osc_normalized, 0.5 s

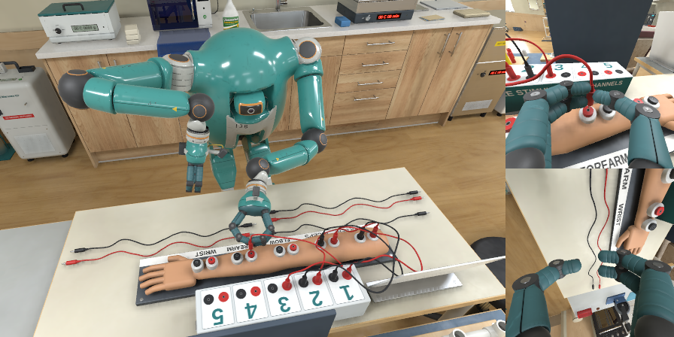R 412 -282 163, 18 -26 -95, 96 -16 23, 21, tips 0 -20 129, 12 19 130, -12 19 130. L 626 -183 120, 88 -42 -23, -42 -91 3, 4, tips 0 13 131, 12 -7 131, -12 -10 132. Base. Camera 1050 -325 780, -70 25 -67, 35 94 -1

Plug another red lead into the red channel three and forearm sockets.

[0.000, 0.000, 0.000, 0.000, 0.000, 0.000, 0.66, 0.000, 0.000, 0.000, 0.000, 0.000, 0.000, 0.000, 0.000, 0.000, 0.007, 0.000, -0.106, -0.010, 0.001, -0.003, 1.00, 0.000, 0.000, 0.000, 0.000, 0.000, 0.000, 0.000, 0.000, 0.000, 0.000, 0.000, 0.000]
